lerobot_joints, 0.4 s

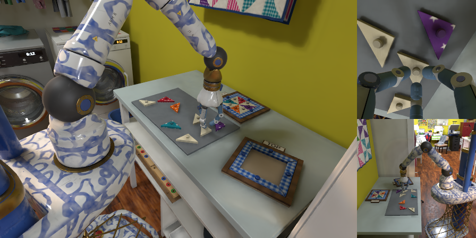R joints -4 37 -37 110 32 43 65, 452 -191 49, 0 -1 -100, -45 -89 1, 20, tips 0 -18 146, 16 9 146, -16 9 147. Torso joints 505. Base. Camera -168 -445 520, 70 43 -57, 55 -83 4
{"j1.pos": -3.7, "j2.pos": 37.3, "j3.pos": -37.4, "j4.pos": 110.4, "j5.pos": 32.1, "j6.pos": 42.8, "j7.pos": 64.8, "grip.pos": 14, "thumb_x.pos": 0.0, "thumb_y.pos": -18.3, "thumb_z.pos": 146.3, "index_x.pos": 15.7, "index_y.pos": 9.3, "index_z.pos": 146.2, "middle_x.pos": -15.7, "middle_y.pos": 8.8, "middle_z.pos": 147.0, "t1.pos": 505.1, "forward.pos": 0.0, "left.pos": 0.0, "turn_left.pos": 0.0}

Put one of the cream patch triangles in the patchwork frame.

{"j1.pos": -2.4, "j2.pos": 38.4, "j3.pos": -35.7, "j4.pos": 111.5, "j5.pos": 33.8, "j6.pos": 40.1, "j7.pos": 62.8, "grip.pos": 14, "thumb_x.pos": 0.0, "thumb_y.pos": -17.7, "thumb_z.pos": 146.4, "index_x.pos": 15.2, "index_y.pos": 8.5, "index_z.pos": 146.5, "middle_x.pos": -15.3, "middle_y.pos": 8.2, "middle_z.pos": 146.9, "t1.pos": 505.1, "forward.pos": 0.0, "left.pos": -0.1, "turn_left.pos": 0.0}
